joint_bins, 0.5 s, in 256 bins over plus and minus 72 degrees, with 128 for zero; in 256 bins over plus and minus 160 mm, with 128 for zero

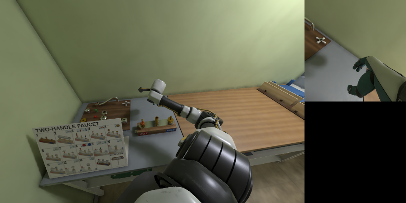R joints 1 56 110 26 -81 58, 434 -509 167, 0 0 -100, 75 -67 0, 51, tips 15 14 124, 24 80 125, 6 80 125, -10 40 66, -22 40 59. Torso joints 440. Base. Head -48 42. Camera 46 -69 689, 50 -55 -67, -74 -67 0

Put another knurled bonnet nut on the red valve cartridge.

128 128 128 128 128 128 135 128 128 128 128 128 128 128 128 128 128 128 128 128 128 128 128 138 123 159 128 128
